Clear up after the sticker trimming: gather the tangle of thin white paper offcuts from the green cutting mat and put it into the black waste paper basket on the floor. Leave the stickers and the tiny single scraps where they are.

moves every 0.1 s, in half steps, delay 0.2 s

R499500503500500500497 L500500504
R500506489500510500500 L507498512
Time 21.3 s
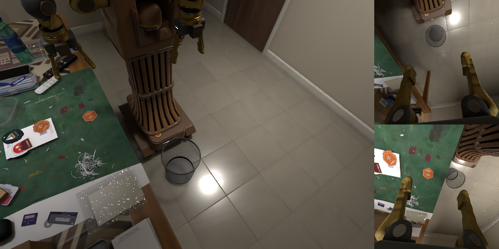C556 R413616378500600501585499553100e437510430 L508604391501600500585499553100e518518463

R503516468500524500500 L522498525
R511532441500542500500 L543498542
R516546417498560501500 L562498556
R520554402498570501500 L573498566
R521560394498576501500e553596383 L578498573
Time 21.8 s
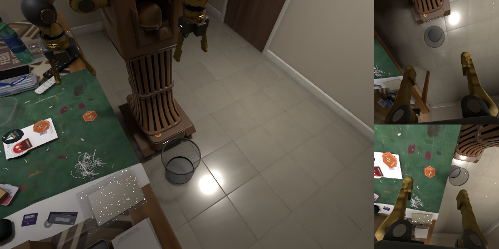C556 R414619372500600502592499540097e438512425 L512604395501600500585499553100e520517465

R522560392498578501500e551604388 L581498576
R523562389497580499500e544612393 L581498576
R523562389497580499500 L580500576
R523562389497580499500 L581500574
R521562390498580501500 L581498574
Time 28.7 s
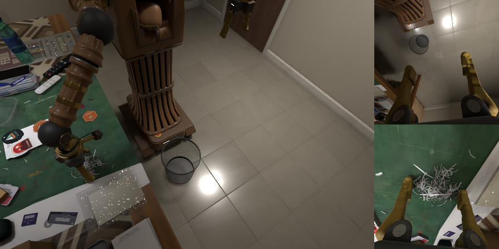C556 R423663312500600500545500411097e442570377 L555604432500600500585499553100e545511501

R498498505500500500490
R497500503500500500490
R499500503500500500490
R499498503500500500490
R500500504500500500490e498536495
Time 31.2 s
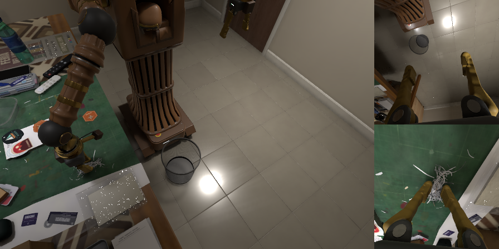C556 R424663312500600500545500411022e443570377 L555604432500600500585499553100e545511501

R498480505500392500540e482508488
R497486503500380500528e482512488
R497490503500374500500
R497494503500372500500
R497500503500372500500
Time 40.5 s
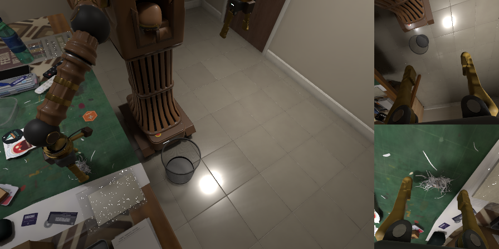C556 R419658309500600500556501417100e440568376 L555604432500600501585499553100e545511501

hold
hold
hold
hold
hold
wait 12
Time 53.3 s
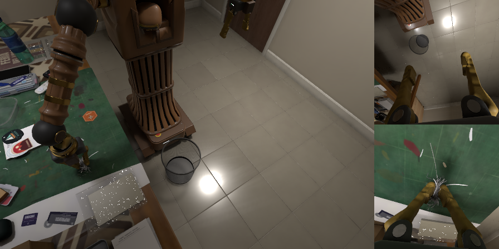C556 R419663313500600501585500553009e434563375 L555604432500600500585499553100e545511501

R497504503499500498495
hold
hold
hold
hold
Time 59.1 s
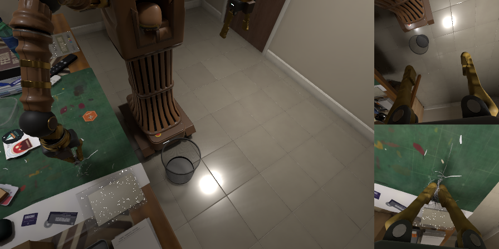C556 R419652313500600501585499553002e416549375 L555604432500600501585500553100e545511501

Re444544481
Re444550483
R497486503498502501500e457542486
R498472505e478528490
R503452507498504501500e500508496
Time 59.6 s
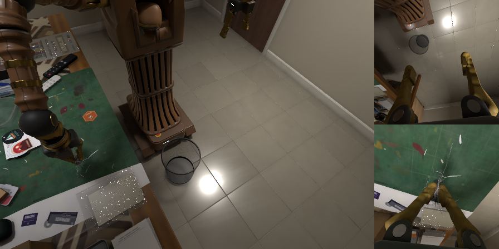C556 R419652313501600501585499553002e400550374 L555604432500600500585500553100e545511501

R507438510500504500500e513494501
R516426517501506502500e522482506
R526418524501508502500
R540422535500510500500
R552432545500514500500
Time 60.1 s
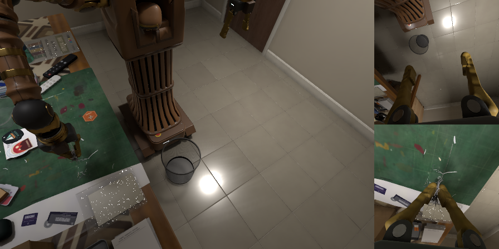C556 R420644314500600500586500551002e394547377 L555604432500600501585499553100e545511501

R567450553499520498500
R582468562500526496500
R595486572499530494500
R605500578499530494500
R611508582499530494500
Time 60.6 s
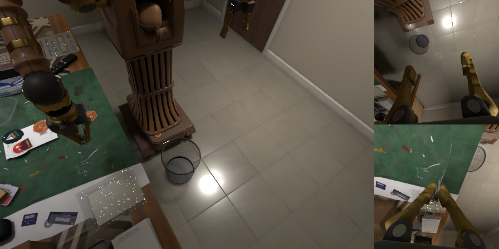C556 R432632322501600500591499541002e399535383 L555604432500600501585499553100e545511501

R616512584499530494500
R617514586499530494500
R617514586499530494500e600506513
R618514588499528494500e600510515
R617514586499528494500e602514518
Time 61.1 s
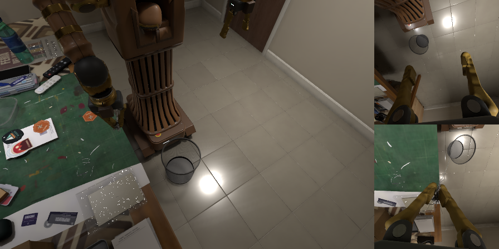C556 R454633337505600498598496520002e414528389 L555604432500600501585499553100e545511501

R617516586499528492500e605518524
R617518586499530492500e606524527
R614526585499530492500e609534528
R613536583499532494500e606544523
R606554578499532492500e604558517
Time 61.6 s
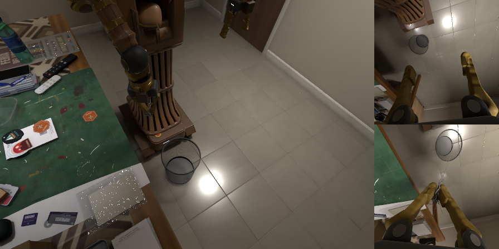C556 R478636354508600496600492500002e433526397 L555604432500600501585499553100e545511501

R597574571498532490500e602572512
R584594561496528486500
R568612551496524482500
R551624536496518480500
R533634525493516479500
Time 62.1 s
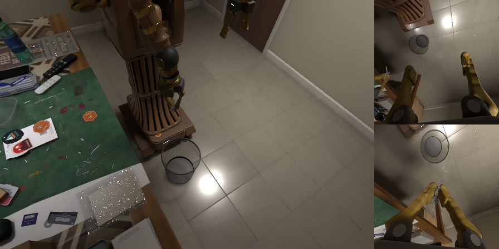C556 R500648369512599492597487478002e453533405 L555604432500600501585499553100e545511501

R517638514494514481500
R509642509494514481500
R503642503494512481500
R501644502492512482500
R500644500493512484500
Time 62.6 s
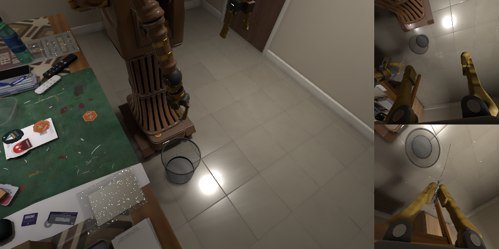C556 R507675374523596487591474468002e465552402 L555604432500600500585499553100e545511502

R498644501493512484500
R498644501493512484500
R496470502501498502500 L497500503
hold
hold
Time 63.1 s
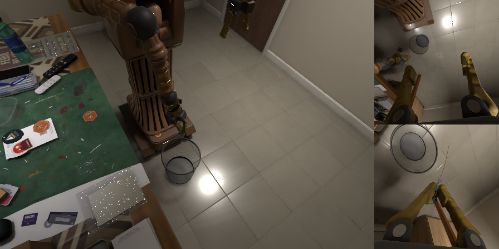C556 R509704374533593481584462461002e469580397 L555604432500600500585500553100e545511502

hold
hold
hold
hold
hold
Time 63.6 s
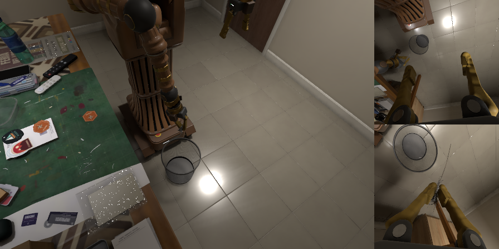C556 R508695374530594483586465463002e468571398 L555604432500600501585499553100e545511501

hold
L499498503
hold
hold
hold
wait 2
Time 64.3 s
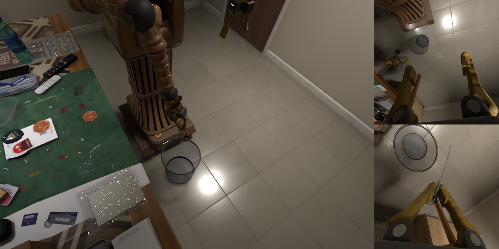C556 R508695374530594483586466463002e468571398 L555604432500600501585499553100e545511501

hold
hold
hold
hold
hold
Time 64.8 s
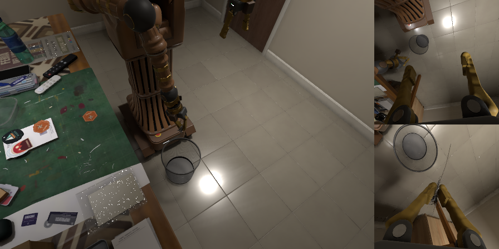C556 R508695374530594483586466463002e468571398 L555604432500600501585499553100e545511501

hold
hold
hold
hold
hold
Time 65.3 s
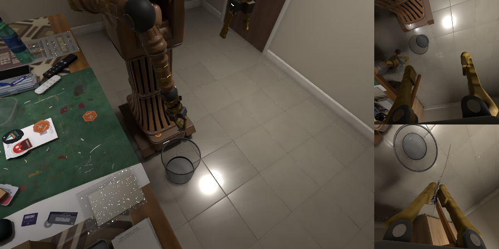C556 R508695374530594483586466463002e468571397 L555604432500600501585499553100e545511501

hold
hold
hold
hold
hold
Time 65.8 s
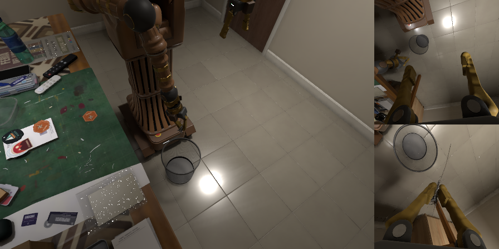C556 R508695374530594483586466463002e468571398 L555604432500600501585499553100e545511501

hold
hold
hold
hold
hold
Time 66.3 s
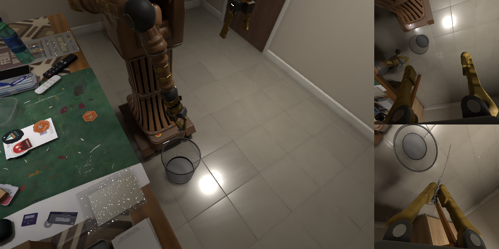C556 R508695374530594483586466463002e468571398 L555604432500600501585499553100e545511501

hold
hold
R499502503 L499502503
R499512503e499534494 L499512503e514526468
R497524503e499546494 L499526503e512540468
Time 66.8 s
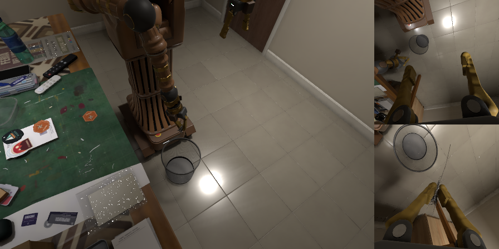C556 R508695374530594483586466463002e468571398 L555604432500600501585499553100e545511501

R497538503e498560495 L497540503e512556468
R500550504e496572491 L497552503e512564468
R499562503e495584489 L497562503e515570465
R500564504e495586489 L499564503e515570465
R499560503e496582491 L499560503e513570466
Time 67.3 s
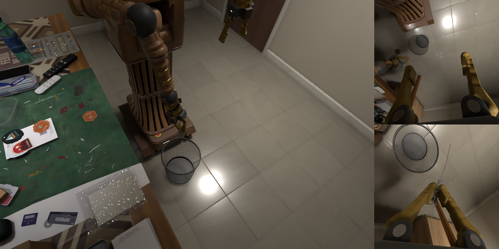C556 R508701374530594483586466463002e469576398 L555610432500600500585500553100e545517501

R499558503e496582491 L499558503e514570468
R499554503e496578491 L499554503e512568468
R499554503e495576489 L499554503e512568468
R499552503e495574489 L499552503e511568471
R499552503e495576489 L497554503e511568471
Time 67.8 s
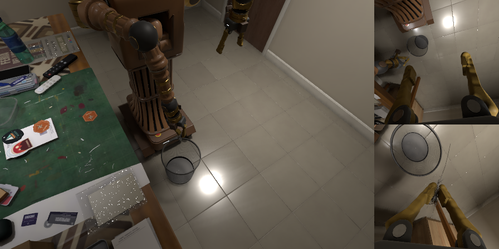C556 R508714374530594483586466463002e469589398 L555623432500600501585499553100e545528500

R499554503e496576491 L499554503e513568470
R499552503e496574491 L499552503e513568470
R499552503e496574491 L499552503e513568470
R499554503e496576491 L499556503e513568470
R499554503e496576491 L497554503e513568470
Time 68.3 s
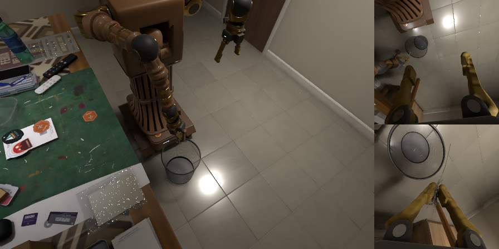C556 R508725374530594483586466463002e469600398 L555634432500600501585499553100e545540500

R499552503e496574491 L499552503e511566471
R499552503e495574489 L499552503e511566471
R499552503e493574490 L499552503e511566471
R499552503e493572490 L499552503e512566473
R499548503e494570492 L499548503e511566475
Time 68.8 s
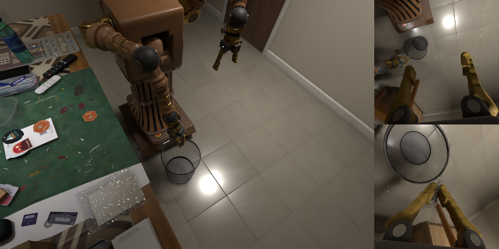C556 R508736374530594483586466463002e469612398 L555645432500600501585499553100e545551500

R499540503e495560493 L499540503e510564478
R499526503e495548493 L498528501e510552478
R499514503e494534492
Re497526493
hold
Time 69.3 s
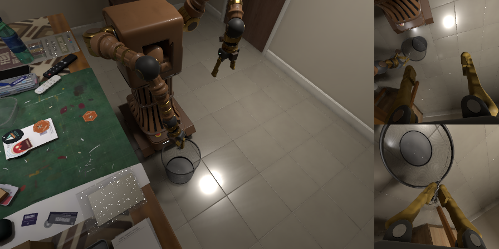C556 R508745374530594483586466463002e469621398 L555655432500600501585499553100e545561501

L497500503
hold
hold
R499498503
hold
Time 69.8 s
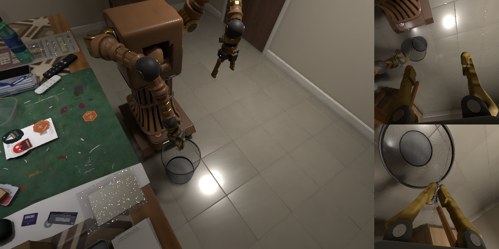C556 R508746374530594483586466463002e469622398 L555655432500600501585499553100e545562501

hold
R501522502499502498500
R501548502498504495500
R503582501496508491500
R503602501495510489500
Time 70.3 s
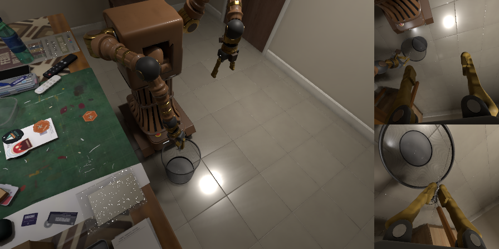C556 R508747374530594483586465463002e469622398 L554655432500600500585499553100e545562501

R503616503494510487500
R503622501494510485500
R503624501494510485500
R503624501494512485500
R501624502494512485500
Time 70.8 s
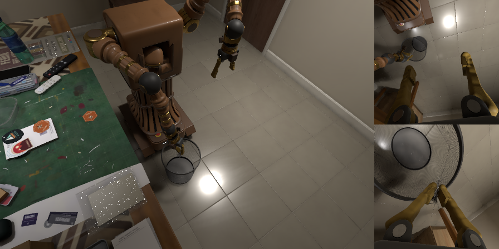C556 R509767374536591479581459459002e469643398 L554655432500600500585499553100e545562501

R502618504494512485500
R500598504494510487500
R498574505495508489540
R495542504497504493540
R495518504498502496540
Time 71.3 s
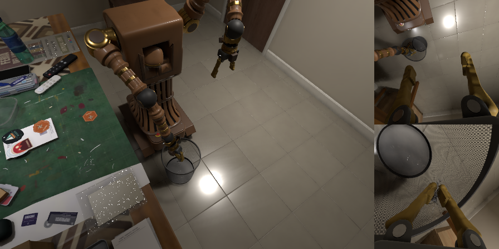C556 R510792373542587473574450454002e461673404 L554655432500600500585500553100e545563501

R497502503499500498540
R497496503499500498529
hold
hold
R498492505500500500500
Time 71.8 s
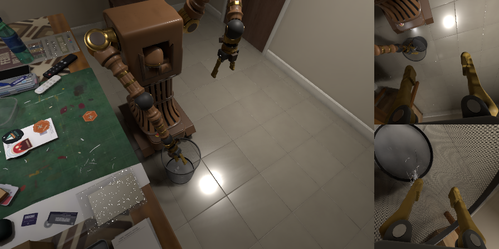C556 R510798373544585471571447454060e457682408 L554655432500600500585499553100e545563501

hold
hold
hold
hold
hold
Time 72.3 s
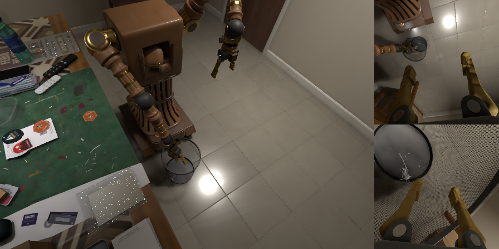C556 R510798373544585471571447454060e457682407 L554655432500600501585499553100e545563501

R497494503
hold
R497494503
hold
hold
